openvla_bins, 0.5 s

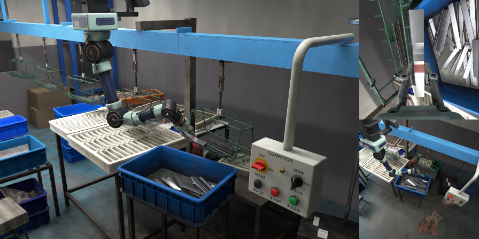R 66 95 1698, 51 64 58, -65 72 -22, 22. Base. Camera 942, 0 -94 -33

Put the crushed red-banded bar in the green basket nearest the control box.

178 125 161 128 128 128 1 128 128 128
